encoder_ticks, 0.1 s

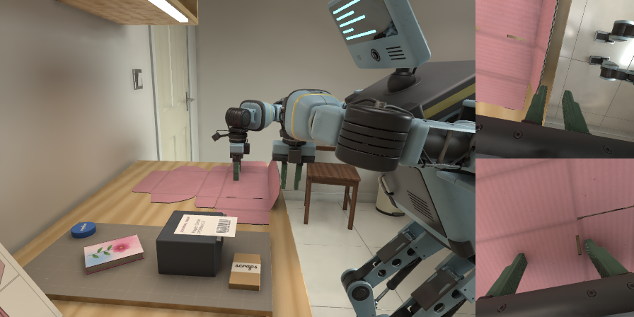R joints 117 40 -86 90 87 -91 56, 568 -230 865, 1 0 -100, -12 -99 0, 90. L joints 129 23 -90 111 97 -89 -10, 435 48 927, 3 -1 -100, -99 13 -3, 25. Torso joints 354. Base. Camera 626 797 1228, -6 -96 -29, -100 5 1
3375,2508,1069,3072,3035,1013,2689,90,3518,2311,1018,3310,3147,1032,1939,25,354,0,0,2048

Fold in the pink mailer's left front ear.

3367,2508,1064,3069,3035,1024,2680,90,3490,2309,976,3323,3046,1077,1957,33,353,0,0,2048
